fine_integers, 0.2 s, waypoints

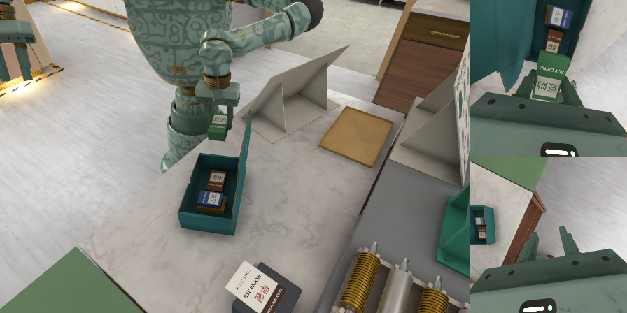R 584 -272 371, 41 6 -91, 15 -99 0, 42. L 527 216 218, 8 1 -100, -6 -100 -1, 49. Base. Camera 1133 322 702, -70 -7 -71, -10 99 0
58365,-27171,37135,-30336,-2324,-6544,4245,52718,21641,21789,-31281,980,-1223,4868,0,0,0

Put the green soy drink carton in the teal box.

58350,-27162,37144,-30326,-2329,-6544,4245,56366,20802,16927,-31332,969,-1391,4717,-5,-1,-3
